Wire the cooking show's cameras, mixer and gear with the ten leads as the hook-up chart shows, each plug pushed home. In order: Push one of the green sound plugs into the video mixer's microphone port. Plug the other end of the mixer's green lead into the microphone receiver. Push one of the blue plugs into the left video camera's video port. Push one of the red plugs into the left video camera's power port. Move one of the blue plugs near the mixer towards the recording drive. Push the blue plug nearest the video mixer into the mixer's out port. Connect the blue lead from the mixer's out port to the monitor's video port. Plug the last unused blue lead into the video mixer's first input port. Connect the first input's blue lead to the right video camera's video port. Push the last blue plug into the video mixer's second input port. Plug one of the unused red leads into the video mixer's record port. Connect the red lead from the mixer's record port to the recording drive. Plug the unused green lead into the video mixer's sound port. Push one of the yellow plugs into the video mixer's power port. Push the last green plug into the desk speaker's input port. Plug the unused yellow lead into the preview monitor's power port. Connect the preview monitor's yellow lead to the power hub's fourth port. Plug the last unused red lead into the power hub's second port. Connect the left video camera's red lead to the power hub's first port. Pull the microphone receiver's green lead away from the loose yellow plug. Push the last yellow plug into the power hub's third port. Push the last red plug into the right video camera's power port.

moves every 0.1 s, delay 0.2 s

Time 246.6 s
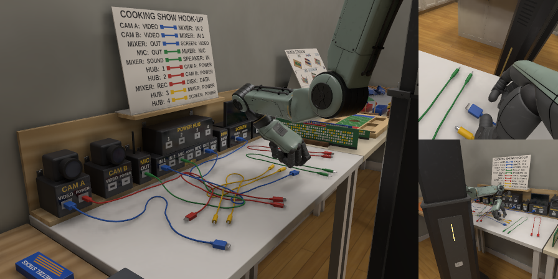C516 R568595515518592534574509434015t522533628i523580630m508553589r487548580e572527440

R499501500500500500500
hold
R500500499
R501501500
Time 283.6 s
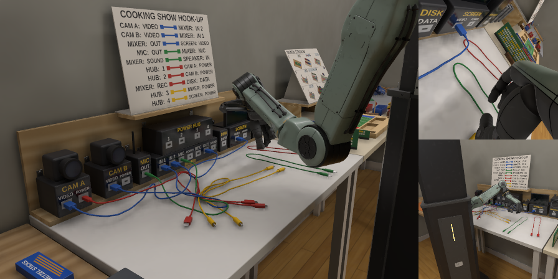C516 R553590543522597487544502590012t522534628i523578631m508553589r487549580e569558447

R544501524495499488500
R544502525496499488500
R543502525496498488500
R543502524496498488500
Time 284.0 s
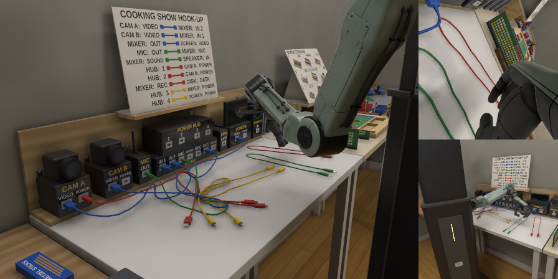C516 R575590553539590479543502590012t522534628i523578631m508553590r487549580e571555456

R544501524496498488500
R544502524496498488500
R542503523496498489500
R538505522496498490500
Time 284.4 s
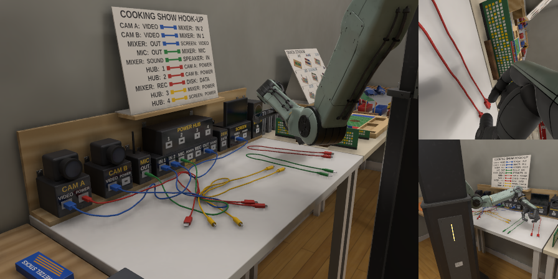C516 R595591564554579473541503591012t522534628i523578631m508553590r487549580e573550465

R528510517497499492500
R519515511499499494500
R509515506
R501512502
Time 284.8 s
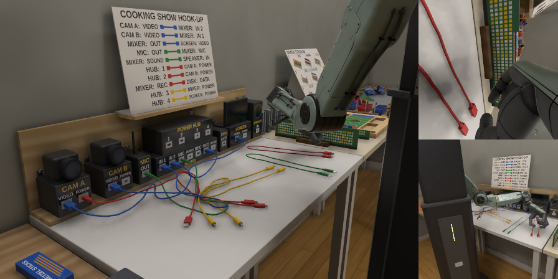C516 R611594572565569468541504591012t522534628i523578631m508553590r487549580e577545475

R499506500
hold
R499500500
hold
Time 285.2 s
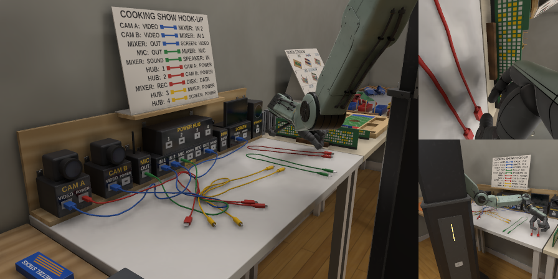C516 R613598573566568469540502592012t522534628i523578631m508553590r487549580e577544477

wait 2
R504503499500501500500
R509506498500502499500
R510509497500502499500
R509510497500502500500
